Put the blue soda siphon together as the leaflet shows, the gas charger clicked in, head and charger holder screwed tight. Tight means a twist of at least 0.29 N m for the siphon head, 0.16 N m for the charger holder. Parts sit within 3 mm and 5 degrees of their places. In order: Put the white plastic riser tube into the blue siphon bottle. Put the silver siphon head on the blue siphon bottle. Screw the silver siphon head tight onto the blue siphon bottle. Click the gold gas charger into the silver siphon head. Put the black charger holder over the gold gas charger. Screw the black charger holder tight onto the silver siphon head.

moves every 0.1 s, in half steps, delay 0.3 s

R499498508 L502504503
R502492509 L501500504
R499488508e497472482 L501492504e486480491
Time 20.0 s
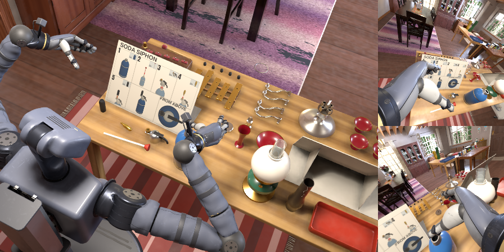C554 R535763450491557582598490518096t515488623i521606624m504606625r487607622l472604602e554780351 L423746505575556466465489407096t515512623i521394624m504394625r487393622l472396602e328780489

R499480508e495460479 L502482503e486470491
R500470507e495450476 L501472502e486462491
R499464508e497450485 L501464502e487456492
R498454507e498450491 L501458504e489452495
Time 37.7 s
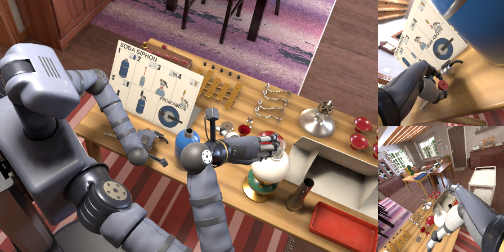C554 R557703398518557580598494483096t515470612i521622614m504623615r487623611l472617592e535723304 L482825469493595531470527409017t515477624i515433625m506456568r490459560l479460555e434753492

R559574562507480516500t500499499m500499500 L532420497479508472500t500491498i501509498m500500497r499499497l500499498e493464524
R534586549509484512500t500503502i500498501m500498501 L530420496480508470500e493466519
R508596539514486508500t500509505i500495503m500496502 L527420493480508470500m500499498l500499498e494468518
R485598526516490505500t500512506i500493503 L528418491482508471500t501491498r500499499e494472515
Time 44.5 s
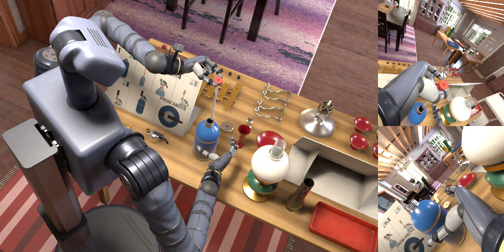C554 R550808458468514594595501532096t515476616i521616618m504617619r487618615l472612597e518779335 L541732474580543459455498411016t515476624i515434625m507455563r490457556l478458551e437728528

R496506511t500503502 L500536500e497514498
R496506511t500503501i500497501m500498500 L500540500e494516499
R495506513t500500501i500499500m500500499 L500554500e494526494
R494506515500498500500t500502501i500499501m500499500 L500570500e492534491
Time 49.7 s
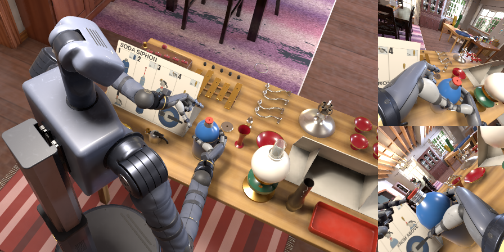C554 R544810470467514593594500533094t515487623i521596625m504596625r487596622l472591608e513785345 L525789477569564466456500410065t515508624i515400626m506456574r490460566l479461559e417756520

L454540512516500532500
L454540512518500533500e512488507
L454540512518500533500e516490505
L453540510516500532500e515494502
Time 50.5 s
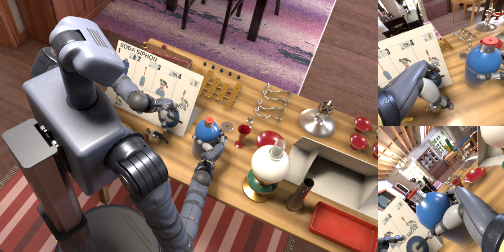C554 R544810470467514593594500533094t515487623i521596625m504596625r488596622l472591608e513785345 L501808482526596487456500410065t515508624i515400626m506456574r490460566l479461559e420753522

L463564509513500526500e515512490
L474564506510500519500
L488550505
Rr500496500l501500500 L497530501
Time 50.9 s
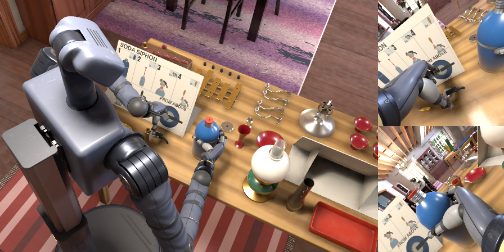C554 R544810470467514593594500533094t515487623i521596625m504596625r488596622l472591608e513785345 L491819485504600498456500410065t515508624i515400626m506456574r490460566l479461559e422756519

L500514500
hold
hold
Rt500534505i500480501r500495501l499500500
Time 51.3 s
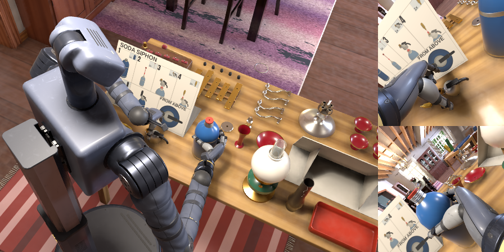C554 R544810470467514593594500533094t515487623i521596625m504596625r488596621l473592608e513785344 L489826485500600500457500410065t515508624i515400626m506456574r490460566l479461559e423759518

hold
Lt500501500i501497499m499499511r500501505l500500501
Lt500502499i504495499m498488532r499498527l501502514
Lt500503499i505494499m498461547r497472551l499490538
Lt500503499m498441538r497440549l493459547
Li502497499m500456519r499441529l491438530
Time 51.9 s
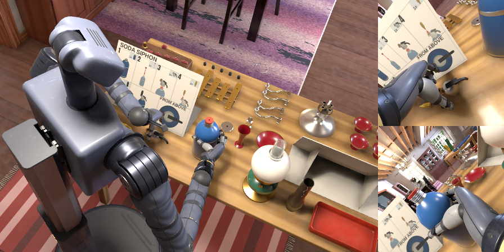C554 R544810470467514593594500533094t515487623i521596625m504596625r487597622l472592608e513785344 L489826485500600500456500410067t515509624i517400626m506456587r490462574l479462563e423759518

Lm500476503r500458505l494448507
Lm500489499r500485498l499474495
Lr500492498l501489495
Lm500495500
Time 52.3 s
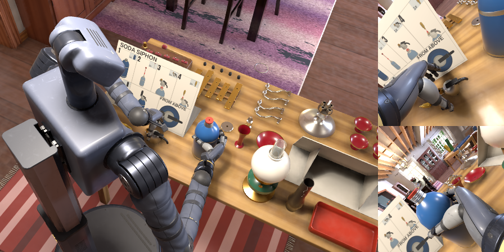C554 R544810470467514593594500533094t515487623i521596625m504596625r487597622l472592608e513785344 L489826485500600500456500410096t515512623i520396625m504402626r488401623l471407608e423759518

hold
hold
hold
Ll499498499
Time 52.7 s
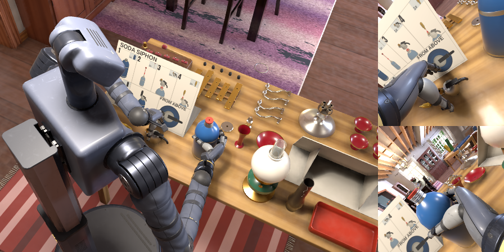C554 R544810470467514593594500533094t515487623i521596625m504596625r487597622l472592608e513785344 L489826485500600500457500410096t515512623i520396625m504394625r488393621l473398603e423759518

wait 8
L499526502t500487502i500508501m500508500r500509500l501506503
L499550502t500483502i500512501m500512500r500513500l501509505
L500558500t500485501m500512500r500513500e504512489
L502554501t500490500m500512500r500513500l500506503
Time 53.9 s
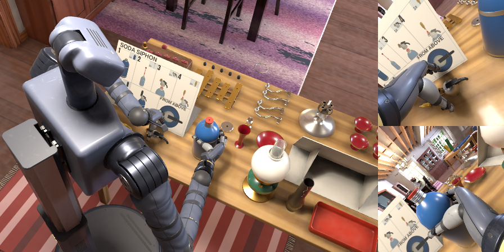C554 R544810470467514593594500533094t515487623i521596625m504596625r487597622l472592608e513785344 L489830485500600500457500410091t515506624i520401626m504398625r488398621l472399604e423759517

L502544501t500491500i501506499m500512500r500513500l500508503
Rt499533505i500479501m501489500 L500530500t500488500i501509500m500512500r500513500l500509502
L500516500t500489500i500510500m500512500r500512500l500510501
Lt500491500i500510500m500512500r500511500l500512500
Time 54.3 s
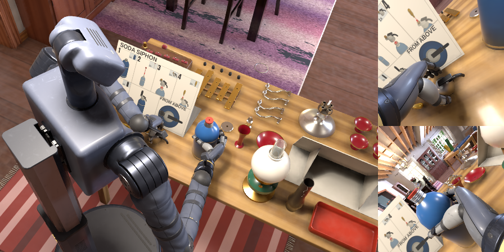C554 R544810470467514593594500533094t515487623i521596625m504596625r487597622l472592608e513785345 L489839485500600500456500410067t515493625i521409626m504412625r488413621l472407608e423763514

Lt500504500i500510500m500505500r500505500l500512500
Lt500499499i500500499m500501499l500505500
Lt501488498i500502499m500503499
Lt502476495i499507498m500505498
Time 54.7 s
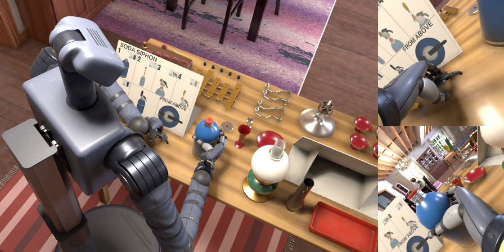C554 R544810470467514593594500533094t515487623i521596625m504596625r487596622l472592608e513785345 L489841485500600500456500410048t515486625i521423626m504423626r488426621l472424609e423764513

Lt502476495i500510499m500507498
R500506500 Lt501476494i500514498m500512497l500501500
R500510500 Lm501513498r500503500l500504500
R500514500
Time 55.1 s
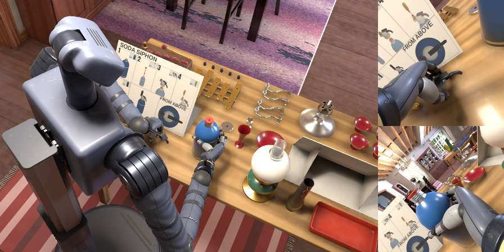C554 R544810470467514593594500533094t515487623i521596625m504596625r487596622l472592608e513785345 L489841485500600500456500410044t516481624i521422625m504422625r488426621l472423609e423764513

R500516500
R500516500
Rt497533505m499490500r500496500l501501500
hold
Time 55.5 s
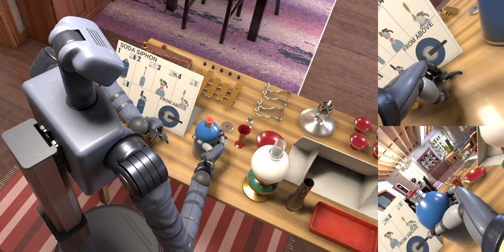C554 R544811470467513594594499533094t517487623i522596625m505596625r488596622l473592608e514785345 L489841485500600501457500410044t516481624i522423625m504422626r488429621l472427609e423764513

hold
Rl499496502 L502480501
L505452503
L518428506500496500500e513470521
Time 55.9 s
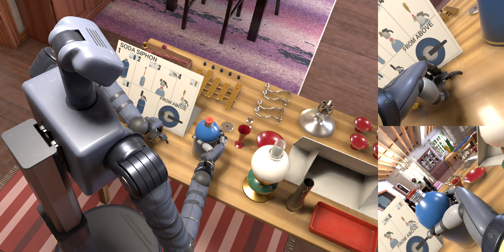C554 R544811470467513594594499533094t517487623i522596625m505596625r488596621l474593608e514785345 L489841485500600501456500410044t516481624i522423625m504422626r488429621l472427609e423764513

Rt495533505r500495501l500499500 L533412507500492500500e527468520
L548410509500490500500e539470513
L557414510500488500500e547474506
L561416510500486500500e555474501
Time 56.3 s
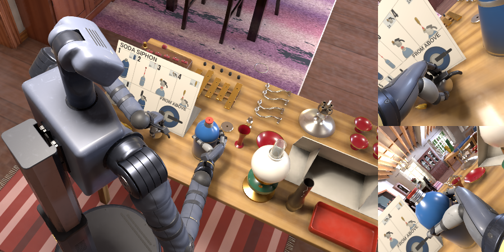C554 R544811470467513594594499533094t518486623i522595625m505596625r488596622l473591609e514785345 L492826486500600501459501409044t516481624i522423625m504423626r488429621l472427609e426759517

Rt494533505i498480500r500497500l501500500 L564418509498486499500e557474498
L567420508498488499500e560470496
L566420506500488500500e565468491
L569422500500486500500e573468482
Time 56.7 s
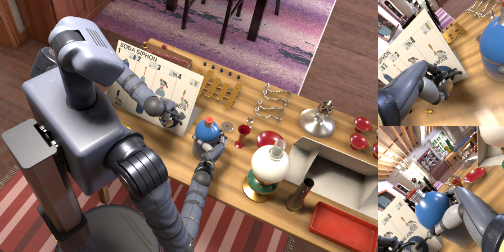C554 R544811470467513594594499533094t517486622i522595625m505596626r488596622l473590609e514785345 L505807488501600500469500405044t516481624i522423625m504423626r488429621l472427609e437754517

Rt493533505r500496500 L572426491500486500500e578456480
L574432480500488500500e588432479
L575438470500490500500t500476495m500513496e593412475
L574446455499490502500e591410462
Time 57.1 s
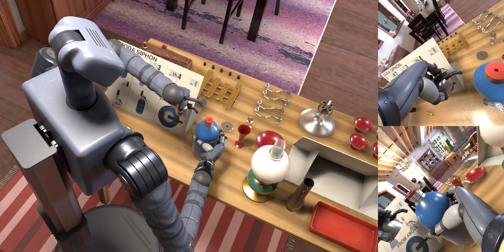C554 R544811470467513594594499533094t517486622i522595625m505596626r488596622l474591608e514785345 L522787487501600500479500402044t516481624i522423625m504423626r488429621l472427609e452747514

L570456443499490502500e585414449
L560480440502492501500e573430441
L550502446502494501500e556452442
L530520469e530478464
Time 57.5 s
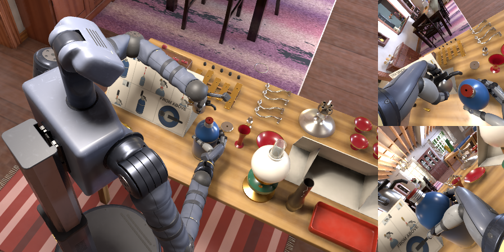C554 R544811470467513594594499533094t517486622i522595625m505596626r488596621l474591608e514785345 L538776477500600500487500401044t515482624i522423625m504423626r488429621l472427609e472729506

Rt492533505r500495501l502499500 L511528493e511498485
L500522504498500499500t502476495i499512498e500504500
L500510504e498500503
Le498496503
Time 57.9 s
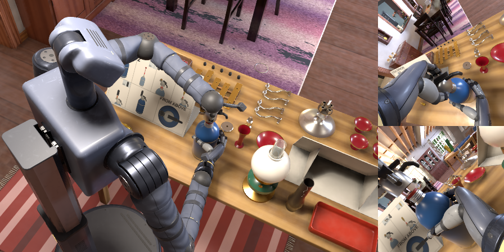C554 R544811470467513594594499533094t516486622i522595625m505596626r488596622l474591608e514785345 L543780471500600500489500401044t515482624i522423625m504423626r488429621l472427609e480724498

Rt492533505r500497500
hold
hold
hold
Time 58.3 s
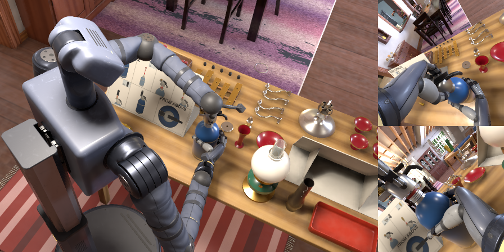C554 R544811470467513594594500533094t516486622i522595625m505596626r488596622l475591608e514785345 L543781471500600500489500401044t515482625i521423625m504423626r488429621l472427609e480725498

L502504504
hold
L501502503
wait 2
L501504503
L500506500
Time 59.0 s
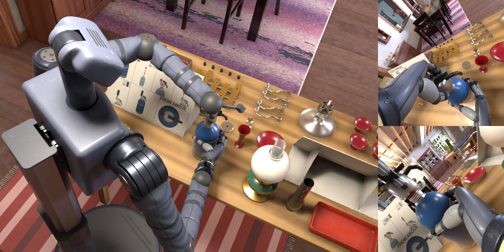C554 R544811470467513594594500533094t516486622i522595625m505596626r488596622l475591608e514785345 L543781471500600500489500401044t515482625i521423625m504423626r488429621l472427609e480725498

L501508498
L500510500
Rr500496500l500499500 L501512503
L501512503
L502512501
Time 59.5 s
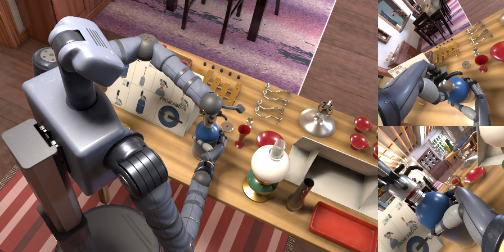C554 R544811470467513594594500533094t516486622i522595625m505596626r488596622l475591608e514785345 L543782471500600500489500401044t515482625i521423625m504423626r488429621l472427609e480726498

L502512501
hold
L501506503
hold
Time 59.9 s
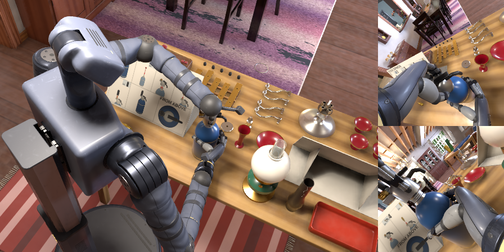C554 R544811470467513594594499533094t516486622i522595625m505596626r488596621l474591608e514785345 L543784471500600500489500401044t516482625i521423625m504423626r488429621l472427609e480727497

hold
L499506502499522502500
L499506502499548502500
L499506502500574500500t499476494e467470553
L497506501500594500500
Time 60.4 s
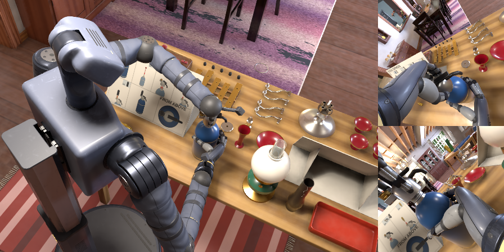C554 R544811470467513594594499533094t516486622i521595625m505596626r488596621l474591608e514785345 L543784470500600500483500402044t516482625i521423625m504423625r488429621l472427609e479726499

L496506502500602500500e444466569
L496506502497602501500
L496506502497602501500e439474557
Rt492532505i498479501m500491500r501495501l499500500 L495506504498602499500
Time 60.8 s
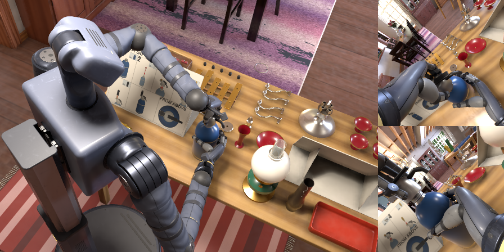C554 R544811470467513594594499533094t516486622i521595625m505596626r488596621l474591608e514785345 L542784470500600500421500439044t516482625i521423625m504423625r488429621l472427609e469721511

L495506504498592499500e460464533
L497506505499582502500e481450517
Rr500496500 L498506503499564502500
L500506504498534499500
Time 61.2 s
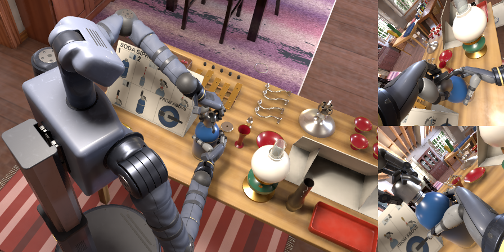C554 R544811470467513594594499533094t516485622i521595625m505595626r489596622l474591609e514785345 L542784470500600500400500498044t516481624i521423625m504423625r488429621l472427609e458715520

hold
hold
hold
Lt499486497i499508499m501508498
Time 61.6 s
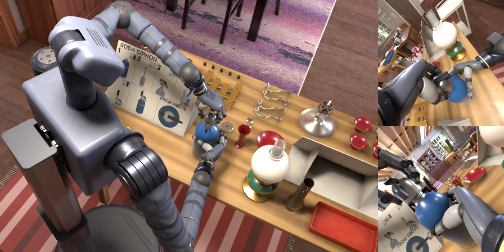C554 R544811470467513594594499533094t516485622i521595625m505596626r488596622l474591609e514785345 L542784471500600500404500528044t515481624i521423625m504423625r488429621l472427609e457711522

L500504504t500498500i500501500m500501500
L500502504t500501500i500499500m500499500r500499500l500499500
L500498504499500497500t500502500i500498500m500498500r500497500l500497500
L500490507495500485500t500503500i500497500m500497500r500495500l500495500e479494513
L502480508490500473500t500508500i500495500m500495500r500491500l500491500e458508524
L501478510488500468500t499517500i500486500m500487500r500485501l501485499
L501484510488498468500t499521500i500480500m500480500r500483501l500481497
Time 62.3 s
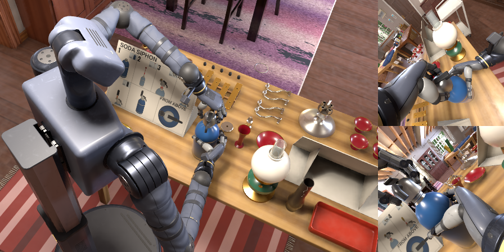C554 R544811470467513594594499533094t516485622i521595625m505595626r488596622l474591609e514785345 L542784471502600499404502528048t516483624i521420625m504420626r488427621l472425609e455711523

L504490514488498468500t500518499i500482499m500482499r500481500l500483495
L507492516490496469500t500511499i500491499m500489499r500486499
L518496522495494481500r500489499l500494497
L532502525498492492500
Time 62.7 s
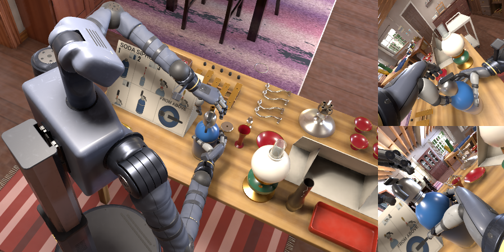C554 R544810470467513594594499533094t516486622i521595625m505596626r488596622l474591609e514785345 L543778473529595491408530526090t515505625i521399625m504401626r488407622l472403606e443721528

R500516500 L547504527499490497500
L555504525500488500500
L558504512500486500500e541498482
L557504498500484500500
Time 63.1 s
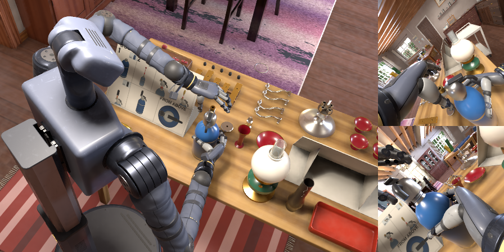C554 R544810470467513594594499533094t516486622i521595625m505596626r488596622l474591609e514785345 L548777477538592491410539521096t515510624i521397625m504397625r488396622l472398604e442728527

L552504482500484500500
L544506468500486500500t500497501
L530506455501486498500
L515504451501486498500
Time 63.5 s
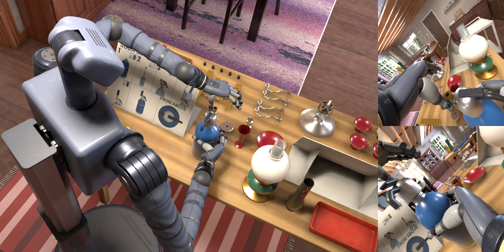C554 R544810470467513594594499533094t516486622i521595625m505596626r488596622l474591608e514785345 L560777479538592495408539511096t515512623i521397625m504397625r488396622l472398603e451730522

L494504450500486500500t502497501
L478504455500486500500e509520484
L462506462500484500500e500518493
L452504475500484500500t503500500
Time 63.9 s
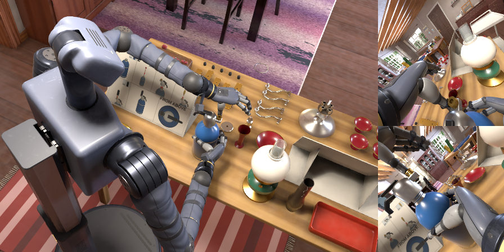C554 R544810470467513594594500533094t516486622i521595625m505596626r488596622l474591608e514785345 L564777468539592500408539500096t513509624i521397625m504397625r488396622l472398603e457737516

L446506494500486500500t503502500
Ri499479501l501500500 L444504514500486500500
L447506532499486502500t500503499
L456506544499486502500t499503499e462494526
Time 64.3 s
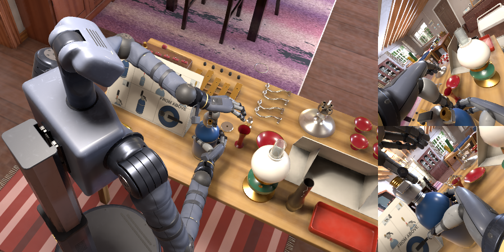C554 R544810470467513594594500533094t516486622i521595625m505596626r488596622l474591608e514785345 L556777462539592503408539491094t516506625i521397625m504397625r488396622l472398603e455742515

L471506555500486500500t498504499
Ri499479500l500501500 L485504563502486501500t497503499
L503504564501486503500t496503499
L520506562500486500500t495502499
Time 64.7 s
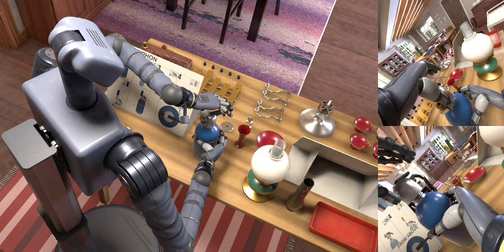C554 R544811470467513594594500533094t516486622i521595626m505596626r488596621l474592608e514785345 L545778469538592507410539481096t519508624i521397625m504397625r488396622l472398603e446743519

L536506553500486500500
L546504540500486500500t496499500e527486493
L553504524500486500500
L556504507502486501500t498496501
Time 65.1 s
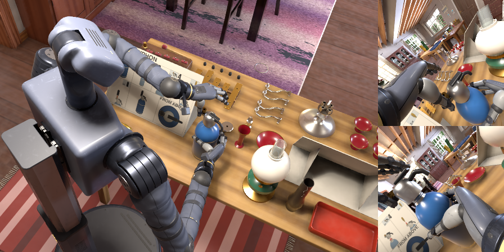C554 R544811470467513594594500533094t516486622i522595625m505596626r489596621l474592608e514785345 L547778483537592512413539470096t515513623i521397625m504397625r488396622l472398603e444743521

L553504489500486500500t499495501
L547504474500486500500t501495501
L535504463500486500500t502496501
L521504452501486498500t503497501e547504458
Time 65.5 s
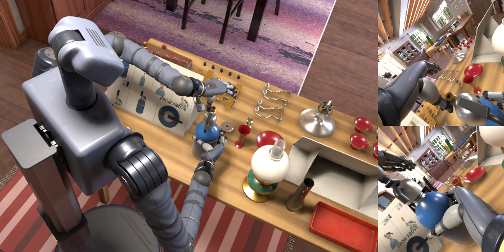C554 R544811470467513594594500533094t516486622i522595625m505596626r489596621l474592608e514785345 L557778486535592516416538462096t512512623i521397625m504397625r488396622l472398603e454743515

L502504448501486498500t504498501e537504464
L485504450500486500500t505499501e528508468
L468506456500486500500e516512477
L454506467500486500500t504501499e506512485
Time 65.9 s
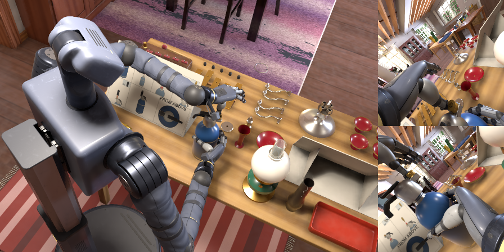C554 R544811470467513594594500533094t516486622i522595625m505596626r489596621l474592608e514785345 L563778478534592520421539453096t512508624i521397625m504397625r488396622l472398603e464745506

Rt494532505l499500500 L444506484499484502500t502502499
L441506503499484502500
L442506520502486501500t499502499
L448506535502486501500t498499500
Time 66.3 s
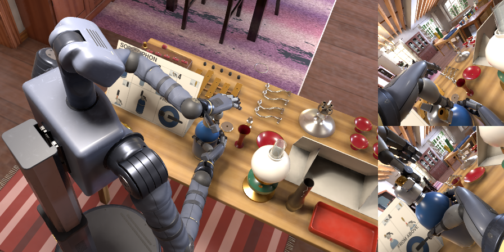C554 R544811470467513594594500533094t516486622i522595625m505596626r489596621l475592608e514785345 L555778469532592523426539445094t518506624i521397625m504397625r488396622l472398603e465748503

L460504549499486502500e471496530
L473504558499486502500t497498500e473490531
L491504564500486500500t496499500e479490525
L506504561500486500500e488490516
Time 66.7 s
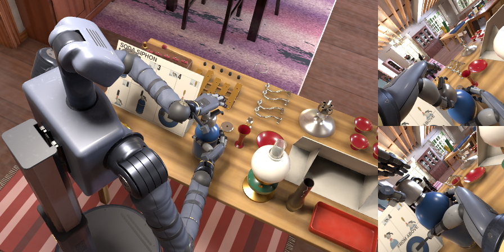C554 R544811470467513594594500533094t516486622i522595625m505596626r489596621l474591608e514785345 L542779474528592527434539436094t519506624i521397625m504397625r488396622l472398603e459750507

L524504555502486501500t496498500e503488506
L538506547502486501500e516488496
L548504532500486500500e529490482
L554504515500486500500e540490470
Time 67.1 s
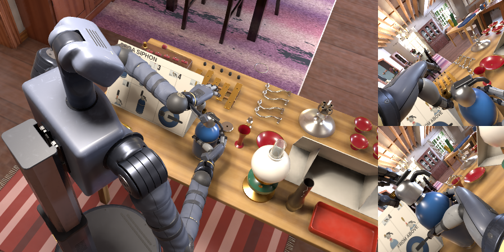C554 R544811470467513594594500533094t516486622i522595625m505596626r489596621l474591608e514785345 L541779486526592529440539430094t516506624i521397625m504397625r488396622l472398603e456749511

L555504497500486500500
L550504481500486500500t501499501
L540504467500486500500t502499501
L526504455500486500500t503499501e546492448
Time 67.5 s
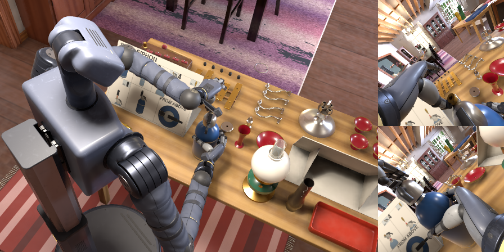C554 R544811470467513594594500533094t516486622i522595625m505596626r489596621l474591608e514785345 L551779492522592532448539424093t513505623i521397625m504397625r488396622l472398603e464748504

L509504448500486500500t504500500e543480458
L493504448501486498500e534482464
L474504453500484500500t503502499e520498470
L463506460500486500500
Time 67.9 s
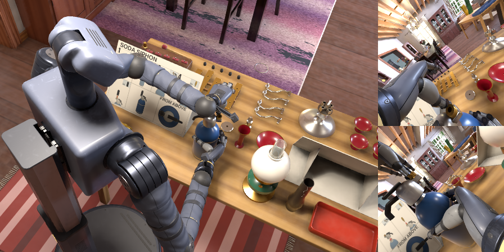C554 R544811470467513594594500533094t516486622i522595625m505596626r489596621l474591608e514785345 L558780484518592534456538419092t513504624i521397625m504397625r488396622l472398603e474746494

L463506476500490500500
L473502482t500501500e511472509
L475504495499494502500t499501500e532404525
L473504503499492502500e530398524
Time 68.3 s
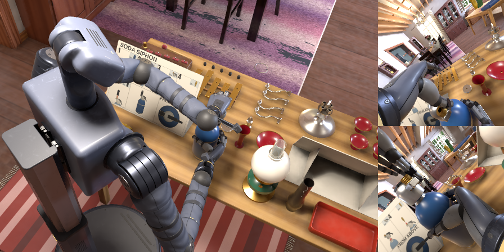C554 R544811470467513594594500533094t516486622i522595625m505596626r489596621l474591608e514785345 L552780474515592536465539415091t518504624i521397625m504397625r488396622l472398603e476748489

L472504509499492502500t497500500e516432516
L474504508499494502500e506458513
L485488510494496503500t496500500e500468516
L498464508483498509500
